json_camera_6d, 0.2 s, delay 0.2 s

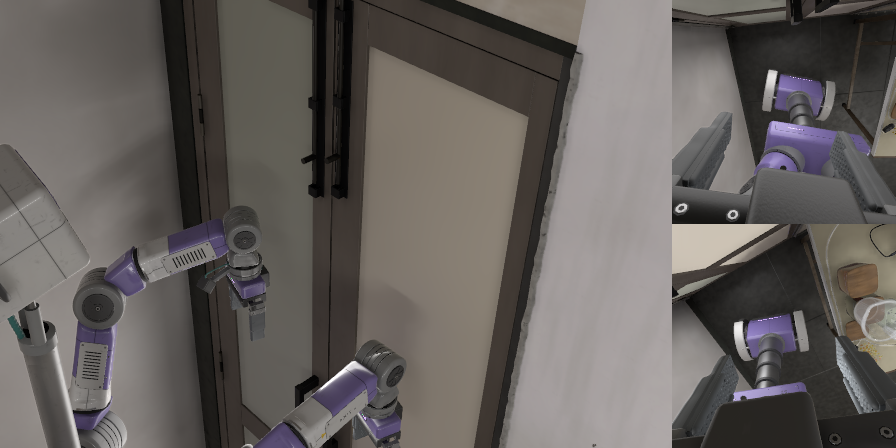R 70 422 1619, -2 81 58, 45 53 -72, 94. L -180 191 1774, -2 81 58, 45 53 -72, 94. Camera 2623, 2 -81 -58
{"right": {"position": [0.070, 0.422, 1.619], "rotation": [0.892, -0.249, 0.376, 0.451, 0.527, -0.720], "gripper": 0.094}, "left": {"position": [-0.180, 0.191, 1.774], "rotation": [0.892, -0.250, 0.377, 0.452, 0.527, -0.720], "gripper": 0.094}}

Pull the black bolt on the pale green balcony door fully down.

{"right": {"position": [0.070, 0.422, 1.619], "rotation": [0.892, -0.249, 0.377, 0.451, 0.527, -0.720], "gripper": 0.094}, "left": {"position": [-0.164, 0.171, 1.775], "rotation": [0.933, -0.297, 0.202, 0.349, 0.615, -0.708], "gripper": 0.054}}
